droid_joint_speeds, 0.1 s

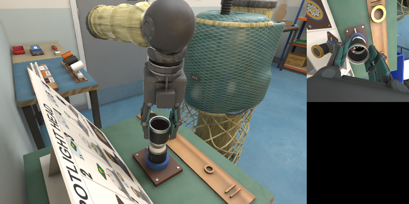R joints 104 0 94 81 106 102 -152, 660 257 144, -6 -10 -99, -81 58 -1, 49. Torso joints 457. Camera 904 517 420, -56 -66 -51, -77 63 3

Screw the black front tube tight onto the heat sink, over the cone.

[0.06, 0.03, -0.15, 0.06, 0.08, -0.15, -0.02, 0.65, 0.013]
